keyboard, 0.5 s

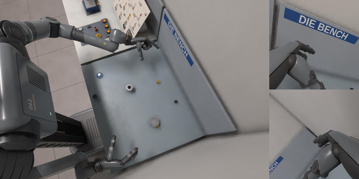R -69 775 2, 47 6 88, 88 -4 -47, 96, tips 17 -13 122, 29 106 124, 6 107 125, -18 107 121. L 67 817 530, 57 51 -65, -78 9 -62, 71, tips 17 13 122, 29 -105 124, 6 -44 75, -13 -41 67. Camera 1772, -3 94 34, 100 3 0

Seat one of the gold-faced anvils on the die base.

L> d48 f49 s59 i31 e13 j20 x1
